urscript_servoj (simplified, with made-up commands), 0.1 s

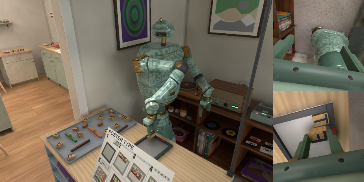R joints 103 -17 133 121 88 61 -125, 313 -390 933, -1 1 -100, -6 100 1, 39. L joints 15 35 -41 113 74 -119 86, 331 208 839, 0 0 -100, 0 -100 0, 110. Torso joints 417. Base. Camera 1048 -1099 1711, -70 57 -42, 64 76 -4
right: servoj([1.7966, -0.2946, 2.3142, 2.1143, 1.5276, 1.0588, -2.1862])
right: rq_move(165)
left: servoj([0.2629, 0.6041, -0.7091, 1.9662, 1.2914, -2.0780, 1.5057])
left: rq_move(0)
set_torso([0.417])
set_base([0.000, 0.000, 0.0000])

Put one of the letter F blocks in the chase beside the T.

right: servoj([1.8023, -0.3214, 2.3323, 2.1021, 1.5279, 1.0386, -2.1413])
right: rq_move(186)
left: servoj([0.2621, 0.6036, -0.7089, 1.9650, 1.2897, -2.0756, 1.5037])
